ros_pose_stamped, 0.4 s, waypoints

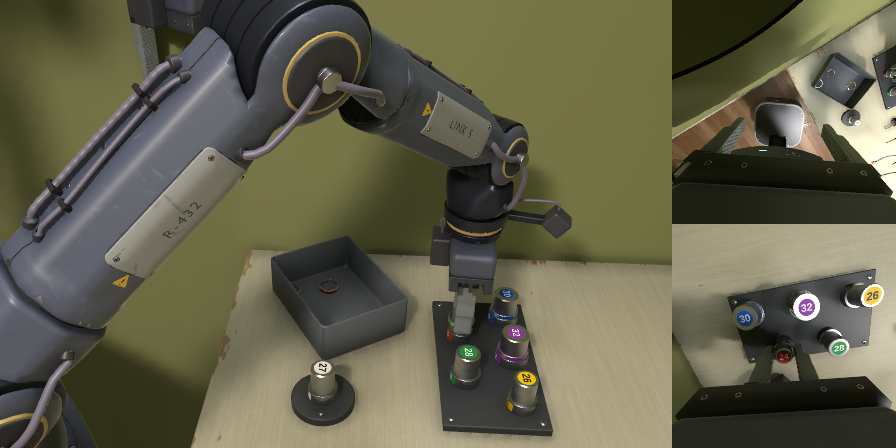R 545 -359 49, 0 0 -100, -87 -50 0, 30. L 446 -11 286, 0 0 -100, 0 -100 0, 110. Camera -46 -632 586, 66 52 -54, 62 -78 0
right_pose: {position: {x: 0.5449, y: -0.3588, z: 0.0487}, orientation: {x: 0.866, y: -0.499, z: 0.000, w: 0.002}}
right_gripper: {position: 0.0299}
left_pose: {position: {x: 0.4457, y: -0.0105, z: 0.2863}, orientation: {x: -1.000, y: 0.000, z: 0.001, w: 0.000}}
left_gripper: {position: 0.1100}

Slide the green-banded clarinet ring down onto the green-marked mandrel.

right_pose: {position: {x: 0.5367, y: -0.3648, z: 0.0861}, orientation: {x: 0.866, y: -0.499, z: -0.001, w: 0.002}}
right_gripper: {position: 0.0000}
left_pose: {position: {x: 0.4457, y: -0.0106, z: 0.2864}, orientation: {x: -1.000, y: 0.000, z: 0.001, w: 0.000}}
